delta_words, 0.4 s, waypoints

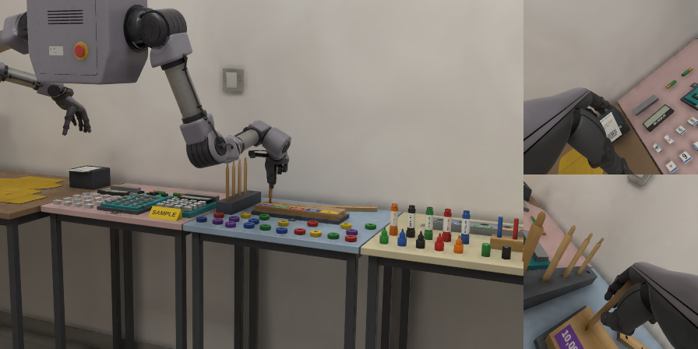R 37 423 2315, 0 96 29, 0 -29 96, 17, tips 14 31 124, 22 65 125, 5 60 125, -11 41 61, -27 38 55. L -683 282 2563, 0 100 0, -47 0 -88, 96, tips 15 12 123, 26 -105 124, 5 -106 125, -16 -106 122, -40 -102 103. Base. Camera 526, 0 17 99, 100 -1 0

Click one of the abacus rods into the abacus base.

R left 1 up 26 near 2 tipaway 0 open 17t501493500i501506500m500514500r500499504l500499505 L near 1 B500500500
